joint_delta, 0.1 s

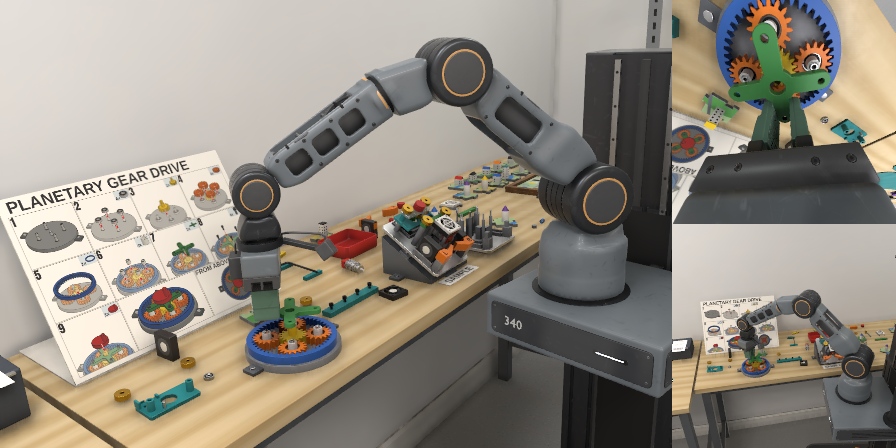R joints 27 40 81 0 59 9, 538 -243 74, 0 -1 -100, 58 81 -1, 16. Torso joints 475. Base. Camera 1013 544 482, -59 -75 -29, -77 63 -7

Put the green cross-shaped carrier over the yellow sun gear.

R500502500500498500491 B500500500
